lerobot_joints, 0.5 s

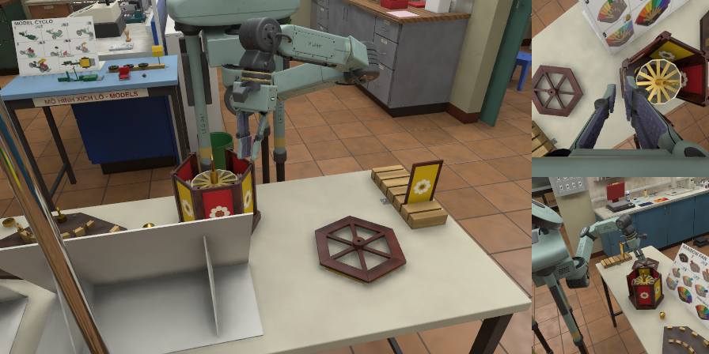R joints -64 106 56 123 67 91 -30, 614 -62 235, 26 -19 -94, -61 -79 -1, 14. Torso joints 601. Base. Camera 1348 -186 644, -82 18 -54, 23 97 -3
{"j1.pos": -63.5, "j2.pos": 106.2, "j3.pos": 55.8, "j4.pos": 122.7, "j5.pos": 66.7, "j6.pos": 91.5, "j7.pos": -30.3, "grip.pos": 12, "t1.pos": 601.0, "forward.pos": 0.0, "left.pos": 0.0, "turn_left.pos": 0.0}

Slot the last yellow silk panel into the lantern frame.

{"j1.pos": -73.9, "j2.pos": 100.6, "j3.pos": 56.0, "j4.pos": 114.1, "j5.pos": 63.3, "j6.pos": 99.0, "j7.pos": 3.6, "grip.pos": 18, "t1.pos": 600.5, "forward.pos": 0.0, "left.pos": 0.0, "turn_left.pos": 0.0}
